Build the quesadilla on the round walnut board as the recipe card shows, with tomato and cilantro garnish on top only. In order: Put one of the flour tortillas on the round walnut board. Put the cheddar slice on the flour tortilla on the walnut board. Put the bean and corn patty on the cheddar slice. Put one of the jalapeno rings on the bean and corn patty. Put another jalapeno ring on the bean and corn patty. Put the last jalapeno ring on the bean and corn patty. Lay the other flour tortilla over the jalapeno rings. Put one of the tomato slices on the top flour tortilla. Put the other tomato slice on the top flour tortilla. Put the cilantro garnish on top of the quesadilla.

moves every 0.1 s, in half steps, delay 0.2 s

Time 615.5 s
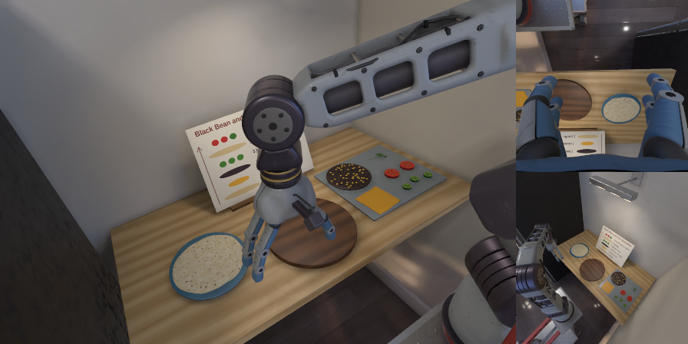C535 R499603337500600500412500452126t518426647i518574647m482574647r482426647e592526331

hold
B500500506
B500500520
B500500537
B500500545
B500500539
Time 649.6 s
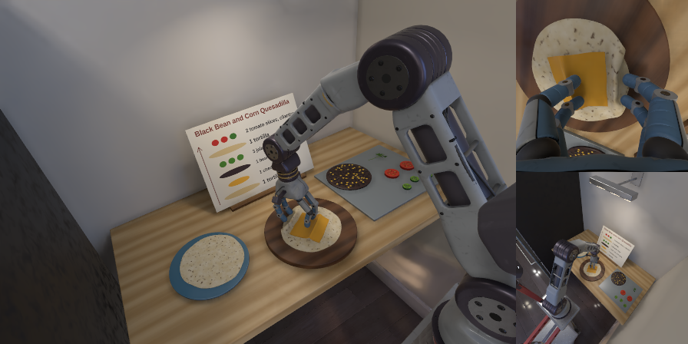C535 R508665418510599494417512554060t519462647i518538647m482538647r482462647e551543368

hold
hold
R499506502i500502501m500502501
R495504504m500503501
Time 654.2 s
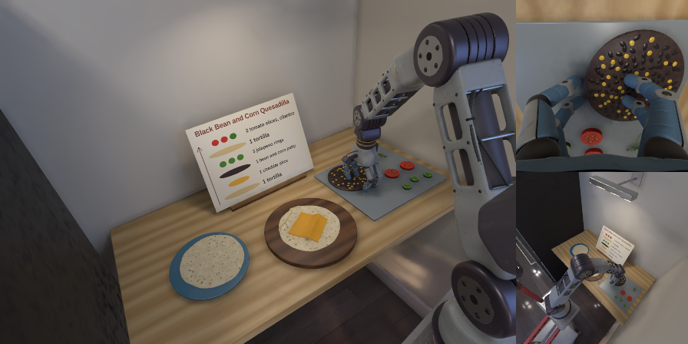C535 R568668458497600505452494587062t519462647i518540646m482540646r482462647e580545385

R537504436m500497500
R539504432i500496501
R537504431m500496501
R537504436i500496501
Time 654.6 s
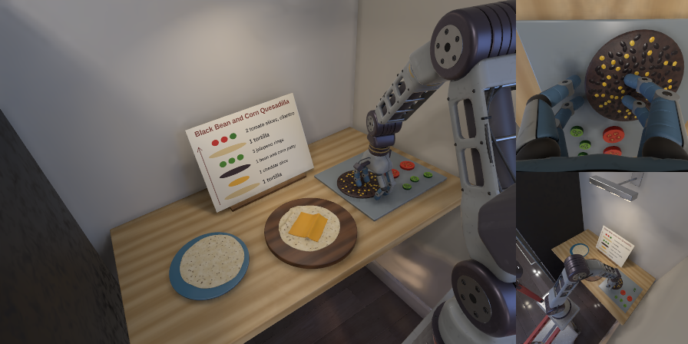C535 R575668445497600506452493587062t519462647i518540646m482540646r482462647e584539376

R534504441m500496500
R528506451500500500500i500495500
R523508460502500501500
R519510467507500504500
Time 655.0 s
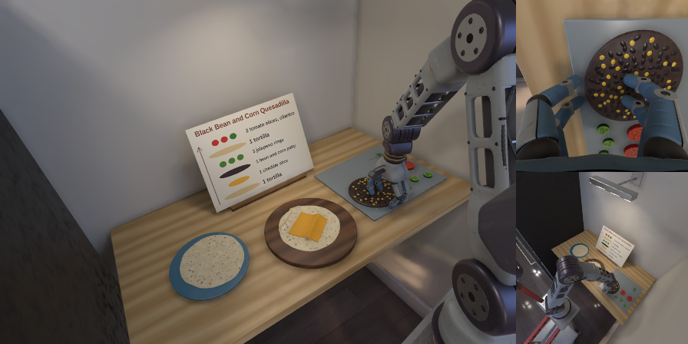C535 R582668433497600507452492587061t519462647i518539647m482538647r482462647e588535368

R515512470512500507500
R515514470514500508500
R515514474514500508500
R511512481m500498500
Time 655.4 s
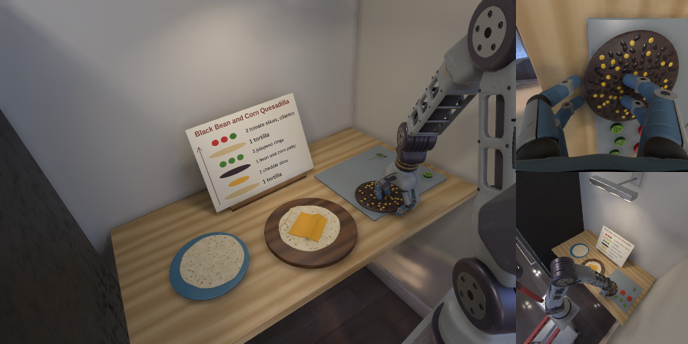C535 R585670428492598516452482586061t519462647i518539647m482538647r482462647e590532362

Ri500495499
Rt500497500
Rt500496500r500497500
Rr500496500
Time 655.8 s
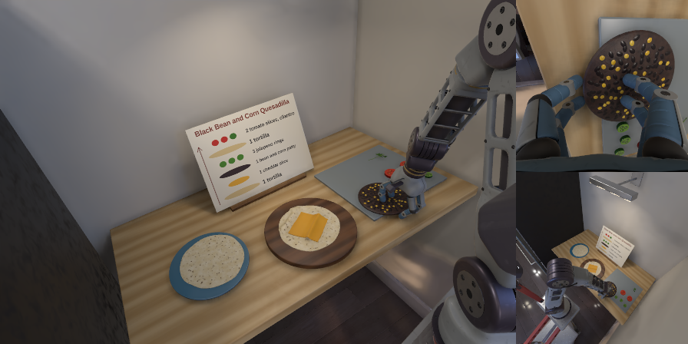C535 R586670426489598520453478585057t519465646i518538646m482538646r482465646e591532360

R501508498500498500500t500503500i500496500m500496500r500503500
Rt500507500i500493500m500493500r500507500
R501508498502500501500t500510500i500490500m500490500r500510500
R499506497503500502500t500511500i500488500m500488500r500511500
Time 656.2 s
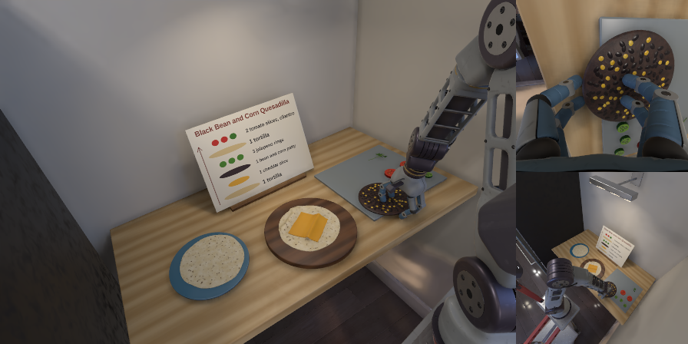C535 R586670426489597520453477585055t519466646i518538646m482537646r482466646e591532360

R499506497503500502500t500507499i500488499m500488498r500510498
R500506500503500502500t500516495i500475494m500474493r500523493
Rt500524491i500463487m500463486r500534486
R501506498502500501500t500521492i500467488m500467488r500528488
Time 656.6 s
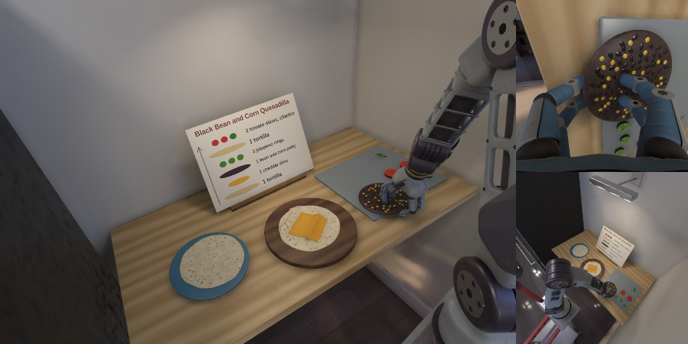C535 R586670426488597523453474584043t519473646i518533646m482532646r482474646e591531359

R499506497502500501500t500515496i500477492m500477492r500520493
R500506496503500502500t500507499i500488497m500487497r500511498
Rt500502501i500495500m500493500r500505501
R501506498501500503500t500501501i500497501m500495500r500502501
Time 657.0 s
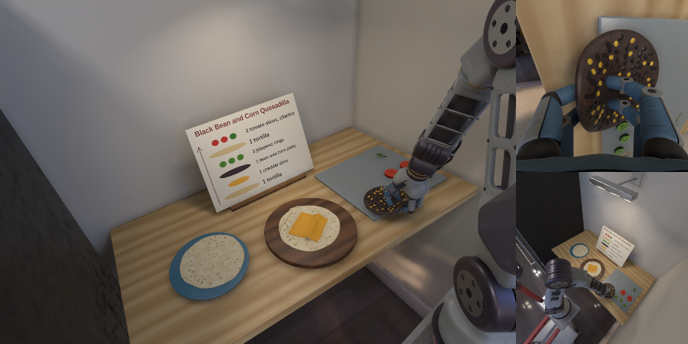C535 R586670426487596526454471584007t519489642i518512641m482514642r482491641e592531359

R498506499501500503500t500500501i500500502m500497501r500501501
Rt500500501i500501502m500499501r500500501
Rt500500501i500502502m500500502
Rt500500501i500503502m500501502r500500501
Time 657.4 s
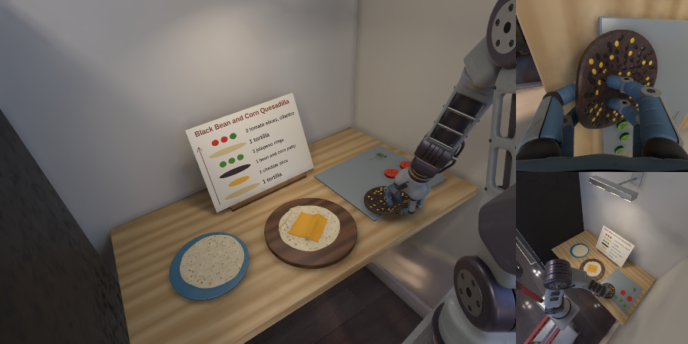C535 R586670426485595528454468583011t519487645i518514643m482514644r482488645e592531358

Rm500502502
Rt500504499i500499501m500497500r500505498
R497504501t500508497i500493498m500491498r500511495
R497500501t500511496i500488497m500487496r500515493
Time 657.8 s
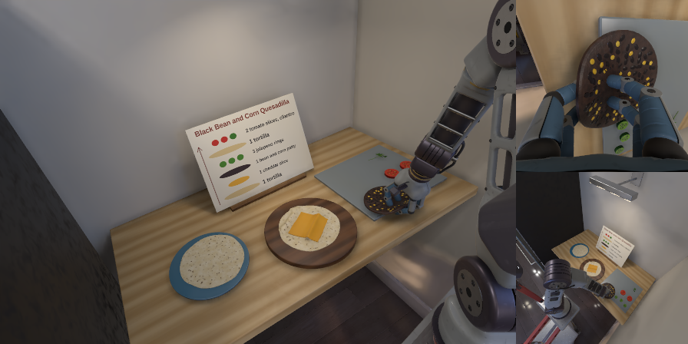C535 R586670426485595528454468583013t519486646i518514644m482515644r482486646e592531358

R497496501
R500492500m500487496
R500488500t500508497i500488496r500512496
R500484500m500487495
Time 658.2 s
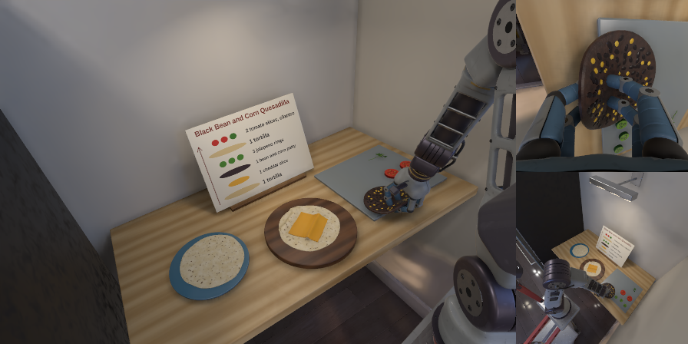C535 R586669426485595528454468583007t519490645i518513645m482514645r482490644e592531357

R498480499i500488495m500487495
R496470502t500508497m500486495r500512495
R493458508i500488495r500512495
R487444515497498498500
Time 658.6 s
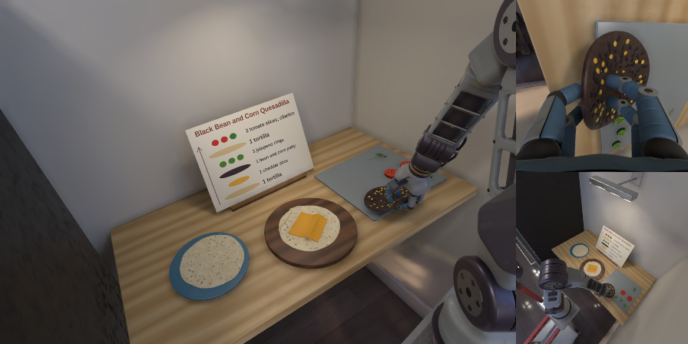C535 R586665426485595527454469583006t519491645i518512645m482513645r482491645e592530354

R474432524488498493500t500508497i500487495m500486494r500513495
R466424531479500488500
R464420535474500485500
R464420535472500484500t500508497
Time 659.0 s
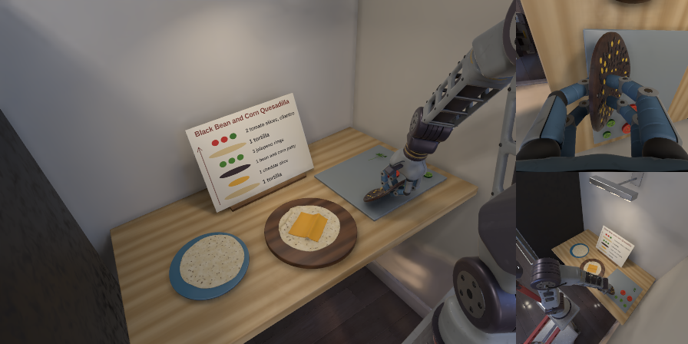C535 R582653429488597522453475584004t519492645i518512645m482512646r482492644e591528347

R464420535471500486500i500486495m500485494
R470434529476500489500i500486494r500512495
R482464515488500493500r500513495
R494488503
